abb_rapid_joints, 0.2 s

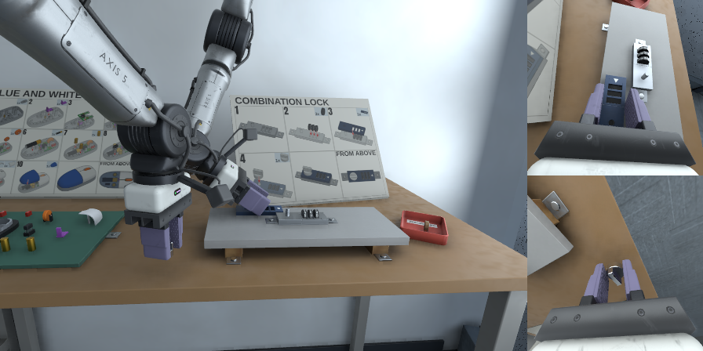R joints 28 28 -120 89 14 -52 -95, 115 -155 48, 0 0 -100, 40 -92 0, 25. L joints -19 -5 -50 54 -79 -77 -48, 129 66 60, 62 53 -57, 65 -76 0, 35. Torso joints 697. Base. Camera 480 -409 275, -56 78 -26, 81 59 3
T_ROB_R: MoveAbsJ [27.5,27.9,-120.4,88.8,13.7,-52.3,-94.9], vmax, fine, tool0;
T_ROB_R: g_MoveTo 25.3;
T_ROB_L: MoveAbsJ [-19.2,-4.7,-49.9,54.5,-78.6,-76.9,-47.5], vmax, fine, tool0;
T_ROB_L: g_MoveTo 35.0;
Set_torso [697.4];
Set_base [0.0,0.0,0.0];

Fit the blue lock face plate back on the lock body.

T_ROB_R: g_MoveTo 0.0;
T_ROB_L: MoveAbsJ [-21.0,-3.4,-49.9,59.7,-78.3,-77.7,-50.7], vmax, fine, tool0;
T_ROB_L: g_MoveTo 1.0;
Set_base [-0.1,0.0,0.0];
